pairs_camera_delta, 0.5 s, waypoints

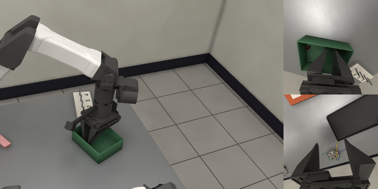R -33 366 703, -12 74 66, -25 -66 70, 75. L -167 140 1105, -18 79 58, -71 -52 49, 20. Camera 853, 13 -77 -63

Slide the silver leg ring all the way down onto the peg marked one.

R: position x=+0 y=+0 z=+0 | L: position x=-6 y=+11 z=+4 rotation rx=-0.4 ry=+0.1 rz=+0.4
